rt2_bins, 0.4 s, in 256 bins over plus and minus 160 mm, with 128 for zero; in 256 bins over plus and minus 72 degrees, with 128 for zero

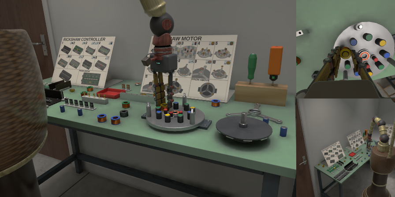R 163 -573 56, -1 -1 -100, -80 -60 1, 32. Base. Camera -678 -414 361, 94 -11 -32, -13 -99 -5

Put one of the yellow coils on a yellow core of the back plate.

0 128 128 128 128 127 128 163 128 128 128
